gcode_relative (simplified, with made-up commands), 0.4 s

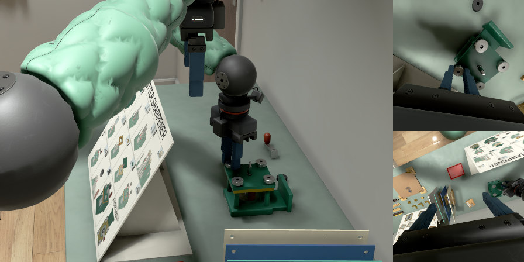R 722 -85 444, 0 0 -100, 0 100 0, 110. L 837 228 99, 0 0 -100, 51 -86 0, 23. Camera 646 -1041 845, 8 88 -46, 100 -7 2

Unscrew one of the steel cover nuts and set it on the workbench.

T1 G91 G1 X0.3 Y-0.2 Z-0.2
T2 G91 G1 X0.4 Y-0.4 Z0.9 A0.0 B0.0 C47.1 S15.5
